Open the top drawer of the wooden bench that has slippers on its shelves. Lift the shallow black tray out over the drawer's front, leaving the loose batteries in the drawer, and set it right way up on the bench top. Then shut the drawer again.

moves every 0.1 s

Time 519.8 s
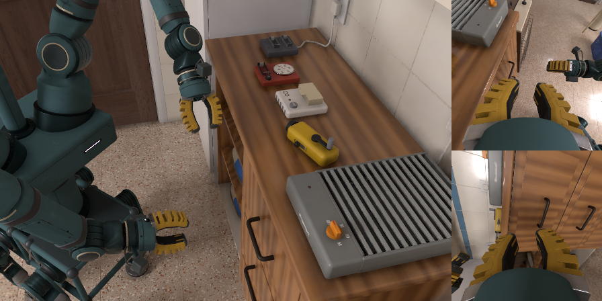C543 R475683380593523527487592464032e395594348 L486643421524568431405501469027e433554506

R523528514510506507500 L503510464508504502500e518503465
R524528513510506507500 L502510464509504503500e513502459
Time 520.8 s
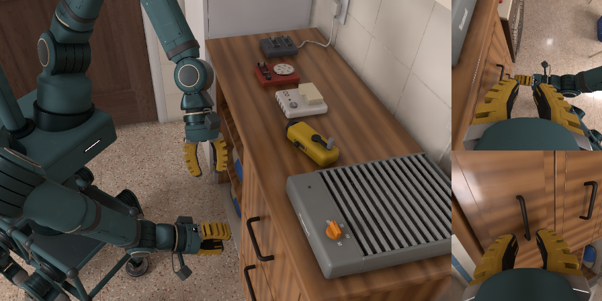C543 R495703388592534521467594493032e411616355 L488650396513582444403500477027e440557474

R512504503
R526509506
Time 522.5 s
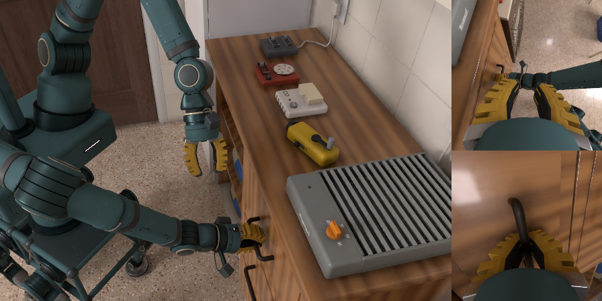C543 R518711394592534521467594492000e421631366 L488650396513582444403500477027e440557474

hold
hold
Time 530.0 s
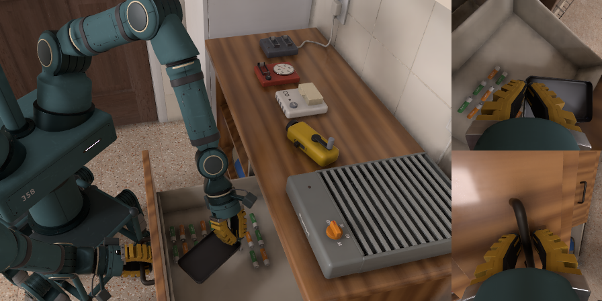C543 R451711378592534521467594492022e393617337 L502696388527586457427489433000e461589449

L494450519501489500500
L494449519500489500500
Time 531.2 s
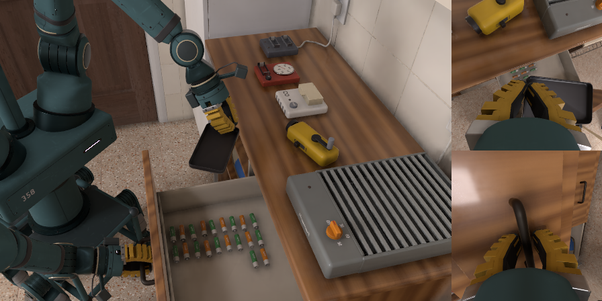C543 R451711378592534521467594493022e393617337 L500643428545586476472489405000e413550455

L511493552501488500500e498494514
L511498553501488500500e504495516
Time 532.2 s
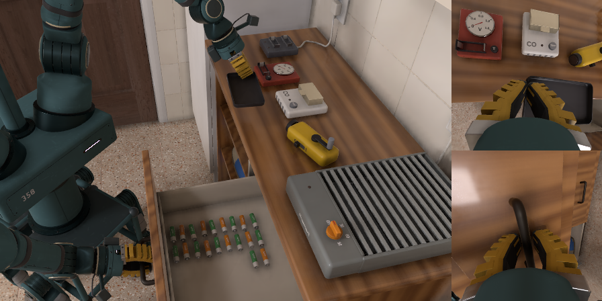C543 R451711378592534521467594492022e393617337 L512644485551586497513489401000e422548473

L511523530500494500500
L509530516
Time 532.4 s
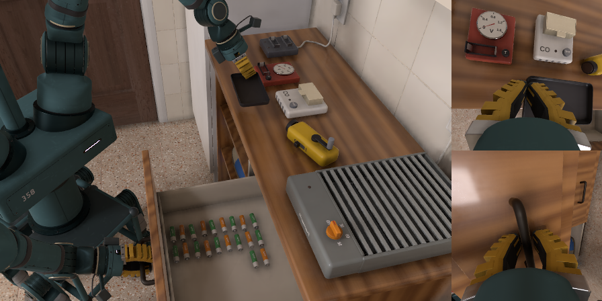C543 R451711378592534521467594492022e393617337 L514649491551586499516489402000e427549477

L507534507
L506533502
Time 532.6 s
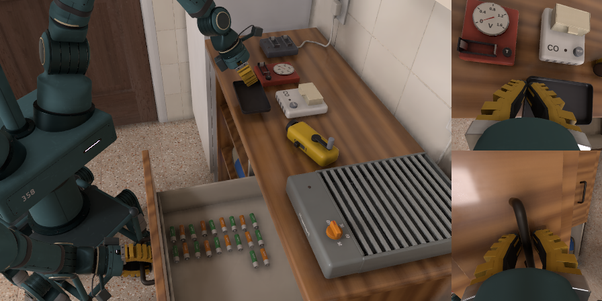C543 R451711378592534521467594492022e393617337 L516657492551586499516490402000e433552482

L504525500
L501516500
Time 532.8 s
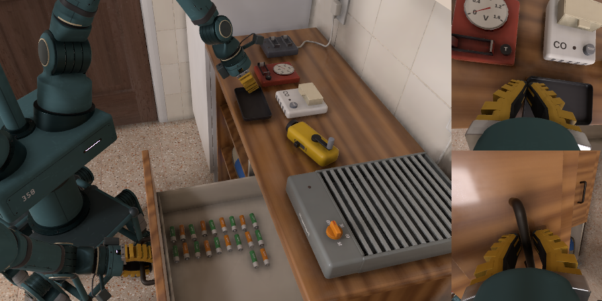C543 R451711378592534521467594492022e393617337 L517662492551586499516489402000e438554487

L500512499
L500510499
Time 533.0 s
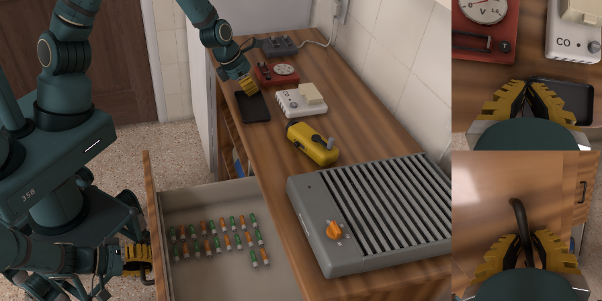C543 R451711378592534521467594492022e393617338 L517664492551586499516489402000e439555490

L500506500
hold
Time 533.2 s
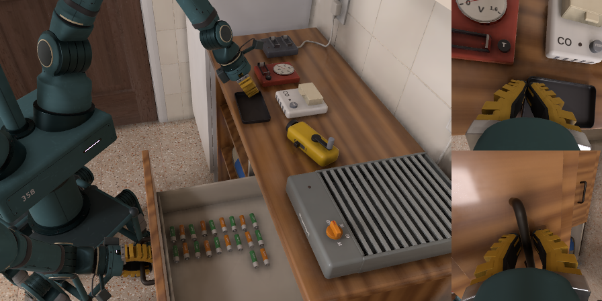C543 R451711378592534521467594492022e393617337 L517665492551586499516489402000e440556492

hold
L499503500500500500514
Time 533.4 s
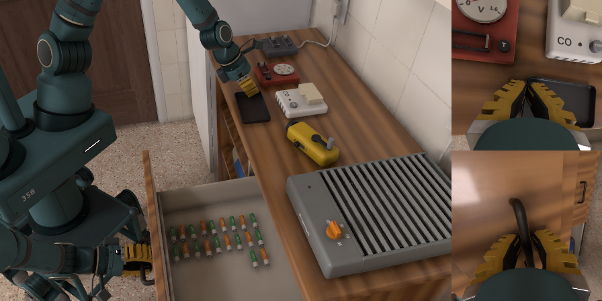C543 R451711378592534521467594492022e393617338 L517665492551586499516489402000e440556492

L499503500500500500510
hold
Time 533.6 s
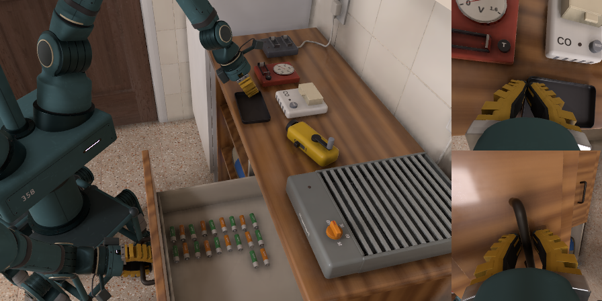C543 R451711378592534521467594492022e393617338 L517665492551586499516489402000e440556493

hold
hold
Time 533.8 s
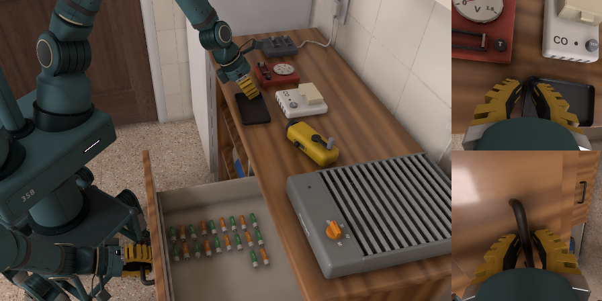C543 R451711378592534521467594493022e393617338 L517664491552586499516489402019e440556492

hold
hold
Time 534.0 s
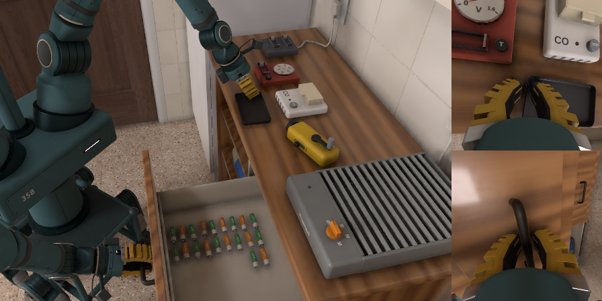C543 R451711378592534521467594492022e393617338 L517664491552586499516489402018e440555492

hold
hold
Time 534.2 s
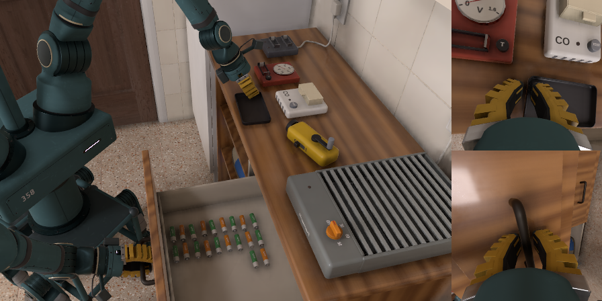C543 R451711378592534521467594492022e393617338 L516664491551586499516490402015e440555491

hold
R502500501 L500502503
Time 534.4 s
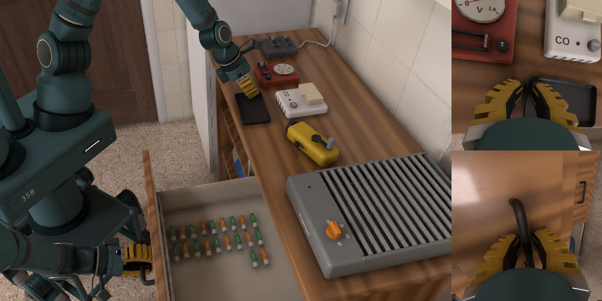C543 R451711378592534521467594492022e393617338 L516664491551586499516490402015e440555491

R512500503 L500492503
R526500506e516499511 L499479502
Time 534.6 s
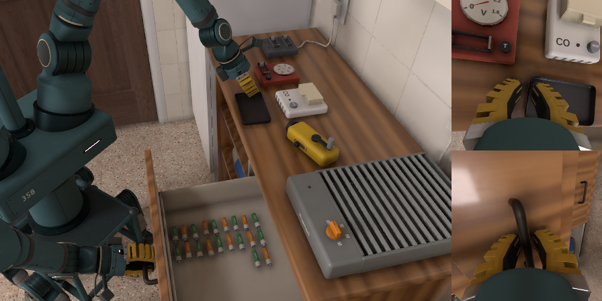C543 R454711379592534521467594493022e393617338 L516662492551586499516489402017e439555490

R539500509 L494467498
R546500510 L488464496500500500540e468484477
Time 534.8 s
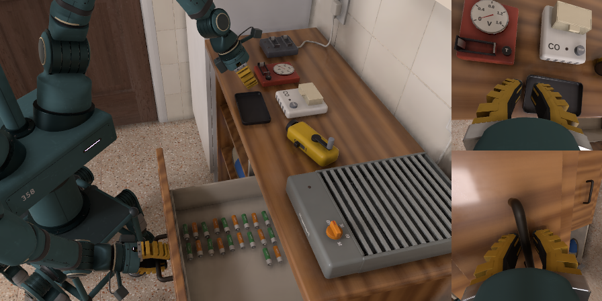C543 R463712381592534521467594493023e398617341 L514654491551586499516489402017e434552484

R546499510 L482465496500500500540e463485481
R543499510 L479467496500500500540e462487481
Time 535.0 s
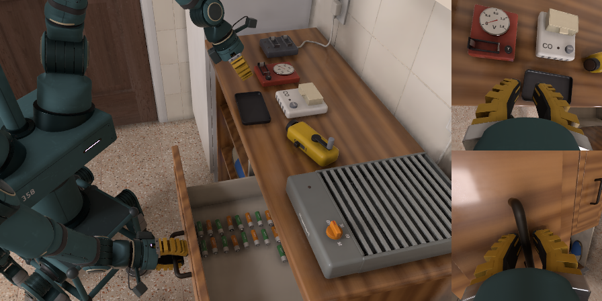C543 R472711383592534521467594493022e402618345 L510647491551586498516489402033e426548480

R541499509 L475468494501500500540e460489474
R546500510 L471464492501500500540e455491467
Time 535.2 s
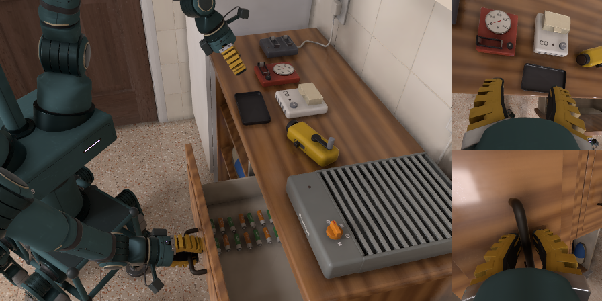C543 R482711385592534521467594493022e406620348 L504639489551586499516489402070e417546475

R550500511 L470464492e453495468
R551500512 L475470494e461499475
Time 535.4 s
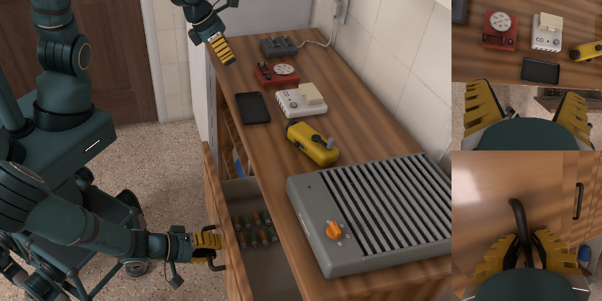C543 R493711388592534521467594493022e411622353 L498632487552586499515489402086e407544468

R550500511 L483480496
R547500511 L492490498
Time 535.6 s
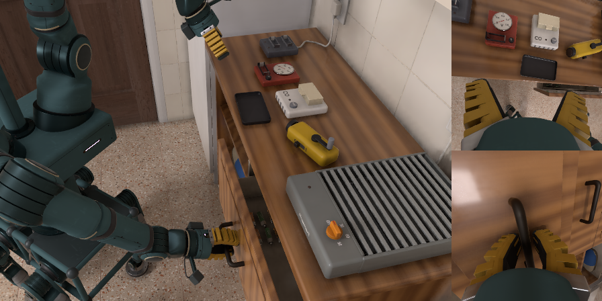C543 R504711390592534521467594493022e415625358 L495628487552586499516490402086e400544464

R539500509
R528500506
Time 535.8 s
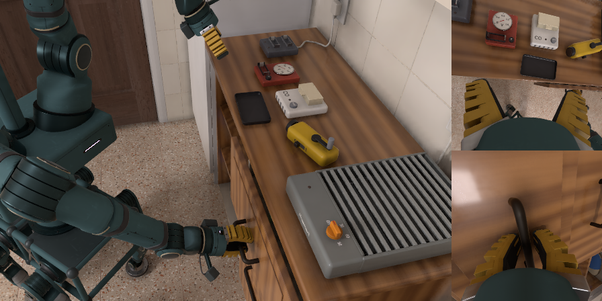C543 R512711392592534521467594493022e418628362 L495628487551586499516490402086e400544464

R519500504
R515501503
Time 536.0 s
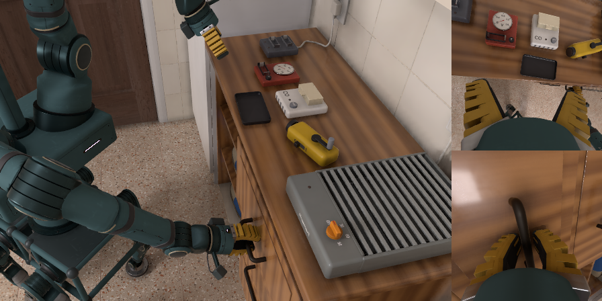C543 R515711393592534521467594493023e420629364 L494628487551586499516490402086e400544464

R515500503
R515500504
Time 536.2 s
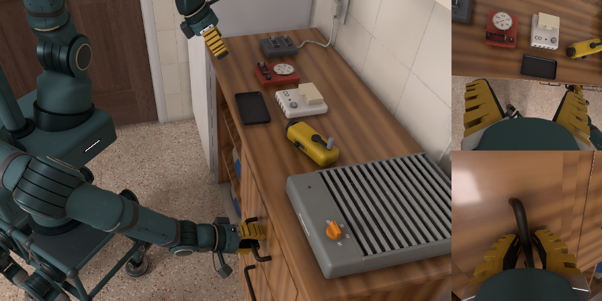C543 R518711394592534521467594492022e421631365 L495628487551586499516490402086e400544464

R513500503
R508500502
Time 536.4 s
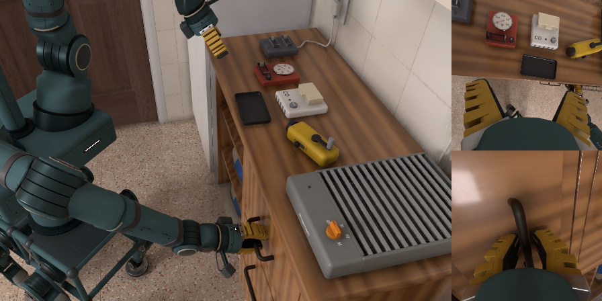C543 R519712394592534521467594492023e421632366 L494628487551586499516490402086e400544464

hold
hold
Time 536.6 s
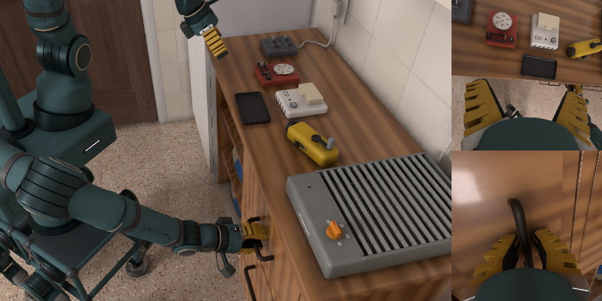C543 R519712394592533521467594493023e421632366 L494628487551586499516490402086e400544464

hold
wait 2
L502501501
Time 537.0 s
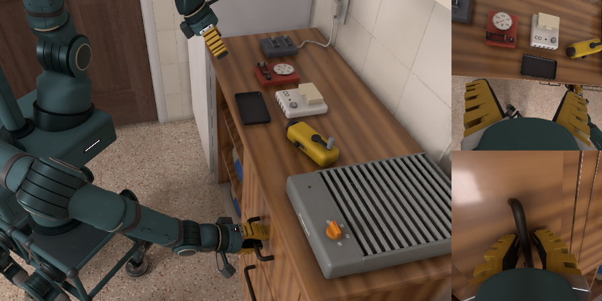C543 R520712394592533521467594493023e421632366 L494628487551586499516490402086e400544464

hold
hold
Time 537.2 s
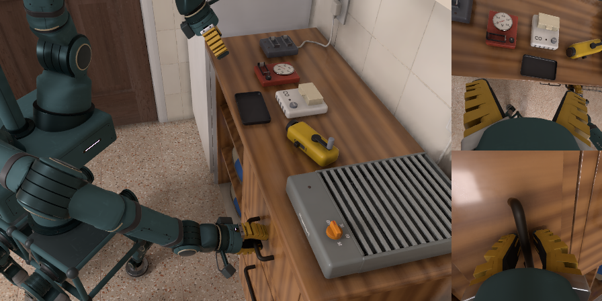C543 R520712394592533521468594493023e421632366 L495628487551586499516490402086e400544464

L501501500
hold
R506499502500500501510
R497499500
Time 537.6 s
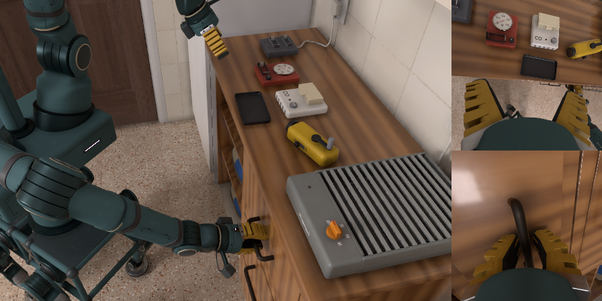C543 R519712394592533521468594493023e421632366 L495628487551586499516490402086e400544464

R485499497500500501540
R472498494500500501540
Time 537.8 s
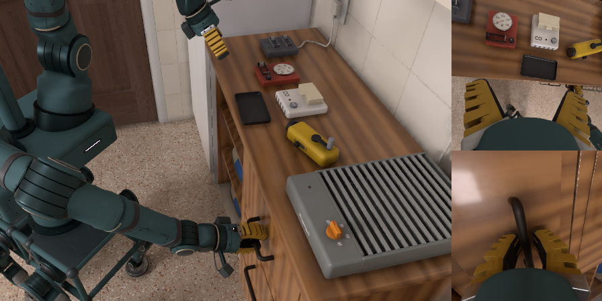C543 R517711394592534521467594493022e420631365 L495628487551586499516490402086e400544464

R465494491500500501540
R461488491500500501540
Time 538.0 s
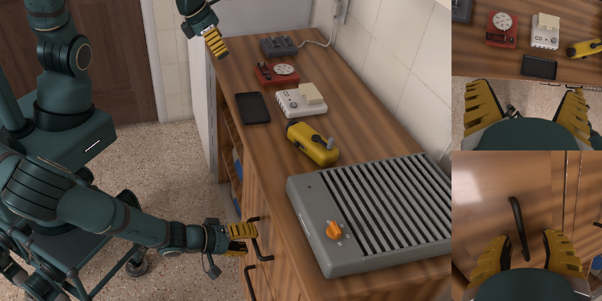C543 R509710392592534521467594493062e418626361 L495628487551586499516490402086e400544464

R457483490500500500525e482467482
R460482491e482470484
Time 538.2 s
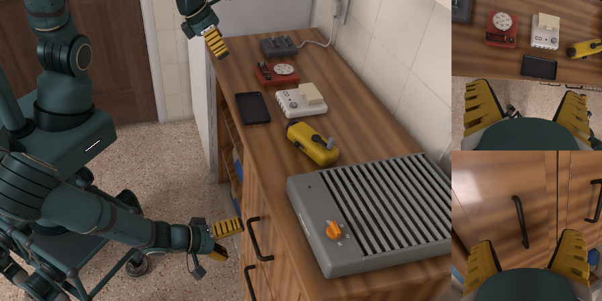C543 R500706390592534521467594493087e414620357 L495628487551586499516490402086e400544464

R467484492
R481491496
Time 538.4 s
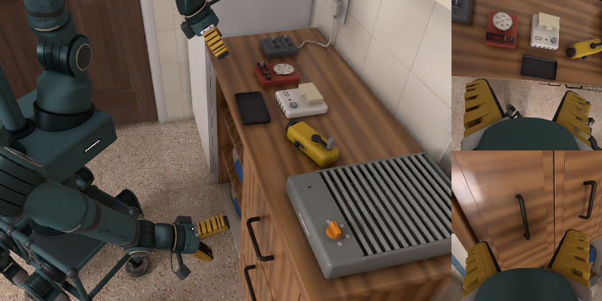C543 R493703388592534521467594493087e410614354 L495628487551586499516490402086e400545464

R493497498
hold
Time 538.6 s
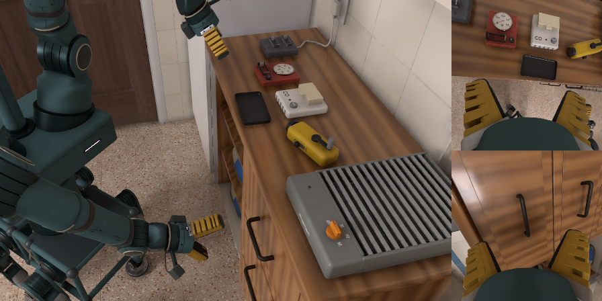C543 R491702388592534521467594493087e410613353 L495628487551586499516490402086e400545464

hold
hold
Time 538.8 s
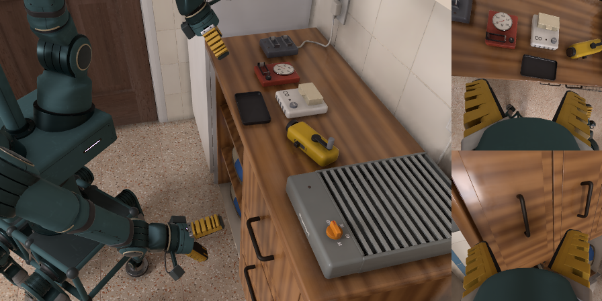C543 R491702387592534521467594493087e409613353 L495628487551586499516490402086e400545464

hold
hold
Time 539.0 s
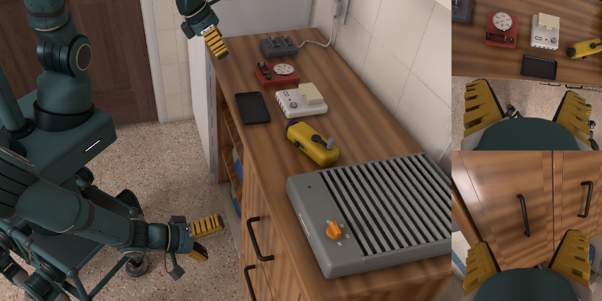C543 R491702387592534521467594493087e409613353 L495628487551586499516490402086e400545464

hold
hold
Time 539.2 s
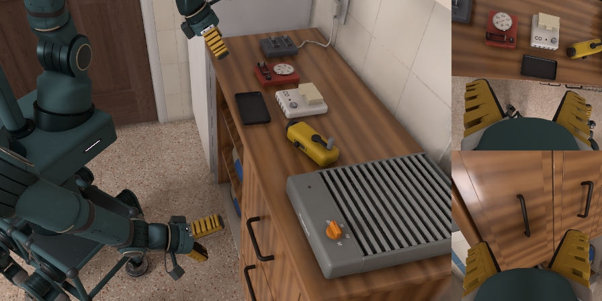C543 R491702387592534521467594493087e409613353 L495628487551586499516490402086e400545464

hold
hold
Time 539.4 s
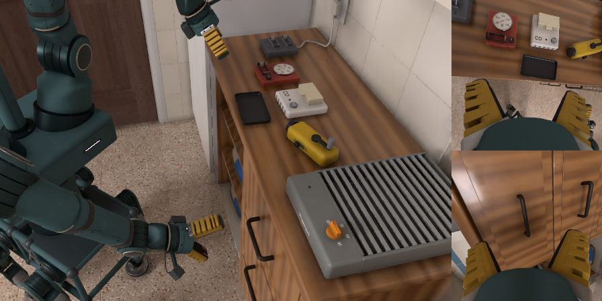C543 R491702387592534521467594493087e409613353 L495628487551586499516490402086e400545464

done
